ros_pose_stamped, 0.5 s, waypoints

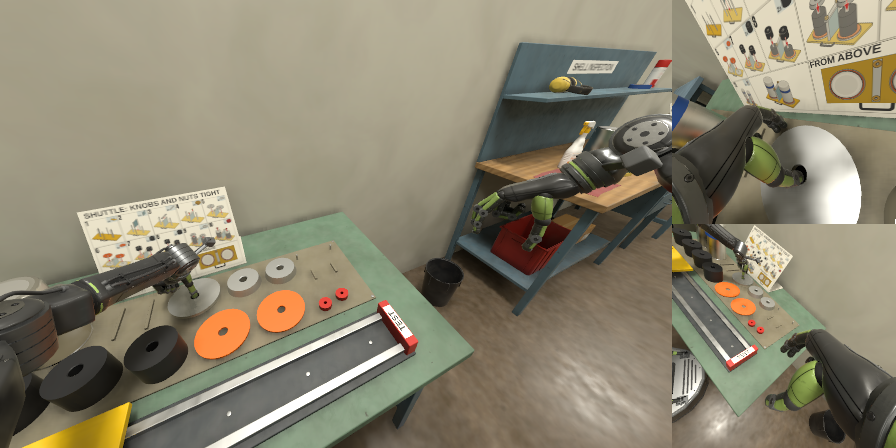R 473 -335 343, -17 16 -97, 64 77 1, 72, tips 15 3 124, 24 90 126, 6 90 125, -10 40 66, -22 39 59. L 588 495 28, 2 3 -100, -36 -93 -3, 74, tips 15 -2 124, 24 -91 125, 6 -91 125, -10 -40 66, -21 -39 60. Base. Head 0 34. Camera 111 0 618, 82 0 -57, 0 -100 0
right_pose: {position: {x: 0.4726, y: -0.3354, z: 0.3430}, orientation: {x: -0.338, y: -0.934, z: -0.045, w: 0.109}}
right_gripper: {position: 0.0723}
right_thumb: {thumb_x: 0.0150, thumb_y: 0.0030, thumb_z: 0.1245}
right_index: {index_x: 0.0236, index_y: 0.0904, index_z: 0.1256}
right_middle: {middle_x: 0.0065, middle_y: 0.0904, middle_z: 0.1253}
right_ring: {ring_x: -0.0101, ring_y: 0.0399, ring_z: 0.0657}
right_little: {little_x: -0.0217, little_y: 0.0389, little_z: 0.0593}
left_pose: {position: {x: 0.5884, y: 0.4953, z: 0.0277}, orientation: {x: -0.983, y: 0.183, z: -0.005, w: 0.016}}
left_gripper: {position: 0.0740}
left_thumb: {thumb_x: 0.0152, thumb_y: -0.0023, thumb_z: 0.1244}
left_index: {index_x: 0.0236, index_y: -0.0911, index_z: 0.1254}
left_middle: {middle_x: 0.0065, middle_y: -0.0914, middle_z: 0.1251}
left_ring: {ring_x: -0.0097, ring_y: -0.0400, ring_z: 0.0661}
left_little: {little_x: -0.0213, little_y: -0.0392, little_z: 0.0596}
base: {forward: 0.0000, left: 0.0000, turn_left: 0.000}
head: {pan: 0.001, tilt: 0.600}

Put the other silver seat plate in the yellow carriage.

right_pose: {position: {x: 0.4726, y: -0.3352, z: 0.3431}, orientation: {x: -0.338, y: -0.934, z: -0.045, w: 0.109}}
right_gripper: {position: 0.0721}
right_thumb: {thumb_x: 0.0149, thumb_y: 0.0029, thumb_z: 0.1244}
right_index: {index_x: 0.0236, index_y: 0.0907, index_z: 0.1256}
right_middle: {middle_x: 0.0065, middle_y: 0.0902, middle_z: 0.1253}
right_ring: {ring_x: -0.0103, ring_y: 0.0401, ring_z: 0.0652}
right_little: {little_x: -0.0212, little_y: 0.0392, little_z: 0.0593}
left_pose: {position: {x: 0.5884, y: 0.4950, z: 0.0171}, orientation: {x: -0.983, y: 0.184, z: -0.006, w: 0.016}}
left_gripper: {position: 0.0610}
left_thumb: {thumb_x: 0.0154, thumb_y: -0.0147, thumb_z: 0.1244}
left_index: {index_x: 0.0236, index_y: -0.0791, index_z: 0.1254}
left_middle: {middle_x: 0.0065, middle_y: -0.0794, middle_z: 0.1251}
left_ring: {ring_x: -0.0106, ring_y: -0.0401, ring_z: 0.0662}
left_little: {little_x: -0.0211, little_y: -0.0391, little_z: 0.0604}
base: {forward: 0.0000, left: -0.0001, turn_left: 0.000}
head: {pan: 0.003, tilt: 0.600}
